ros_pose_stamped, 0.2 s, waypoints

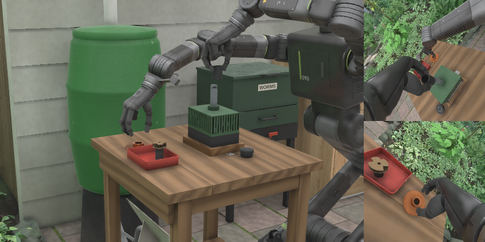R 750 -114 58, -1 0 -100, 99 11 -1, 49, tips 15 15 125, 24 78 125, 7 79 125, -10 40 66, -22 39 59. L 528 5 266, 0 0 -100, -91 42 0, 24, tips 15 -26 124, 24 -65 126, 6 -65 125, -10 -43 56, -22 -42 51. Base. Camera 1424 1340 519, -48 -84 -26, -87 50 1
right_pose: {position: {x: 0.7499, y: -0.1138, z: 0.0582}, orientation: {x: -0.668, y: -0.744, z: 0.002, w: 0.003}}
right_gripper: {position: 0.0489}
right_thumb: {thumb_x: 0.0149, thumb_y: 0.0147, thumb_z: 0.1247}
right_index: {index_x: 0.0235, index_y: 0.0784, index_z: 0.1254}
right_middle: {middle_x: 0.0067, middle_y: 0.0788, middle_z: 0.1252}
right_ring: {ring_x: -0.0097, ring_y: 0.0404, ring_z: 0.0663}
right_little: {little_x: -0.0215, little_y: 0.0394, little_z: 0.0592}
left_pose: {position: {x: 0.5275, y: 0.0047, z: 0.2663}, orientation: {x: 0.538, y: -0.843, z: -0.003, w: 0.000}}
left_gripper: {position: 0.0239}
left_thumb: {thumb_x: 0.0152, thumb_y: -0.0258, thumb_z: 0.1244}
left_index: {index_x: 0.0241, index_y: -0.0645, index_z: 0.1259}
left_middle: {middle_x: 0.0059, middle_y: -0.0649, middle_z: 0.1255}
left_ring: {ring_x: -0.0100, ring_y: -0.0434, ring_z: 0.0557}
left_little: {little_x: -0.0218, little_y: -0.0418, little_z: 0.0511}
base: {forward: 0.0000, left: 0.0000, turn_left: 0.000}

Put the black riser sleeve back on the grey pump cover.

right_pose: {position: {x: 0.7523, y: -0.1141, z: 0.0438}, orientation: {x: -0.673, y: -0.740, z: 0.000, w: 0.001}}
right_gripper: {position: 0.0486}
right_thumb: {thumb_x: 0.0147, thumb_y: 0.0148, thumb_z: 0.1247}
right_index: {index_x: 0.0240, index_y: 0.0780, index_z: 0.1253}
right_middle: {middle_x: 0.0067, middle_y: 0.0790, middle_z: 0.1257}
right_ring: {ring_x: -0.0097, ring_y: 0.0404, ring_z: 0.0660}
right_little: {little_x: -0.0213, little_y: 0.0394, little_z: 0.0589}
left_pose: {position: {x: 0.5324, y: -0.0017, z: 0.2583}, orientation: {x: 0.537, y: -0.844, z: -0.001, w: 0.004}}
left_gripper: {position: 0.0101}
left_thumb: {thumb_x: 0.0174, thumb_y: -0.0461, thumb_z: 0.1184}
left_index: {index_x: 0.0223, index_y: -0.0539, index_z: 0.1228}
left_middle: {middle_x: 0.0063, middle_y: -0.0554, middle_z: 0.1221}
left_ring: {ring_x: -0.0100, ring_y: -0.0429, ring_z: 0.0556}
left_little: {little_x: -0.0212, little_y: -0.0411, little_z: 0.0513}
base: {forward: -0.0001, left: -0.0001, turn_left: 0.000}
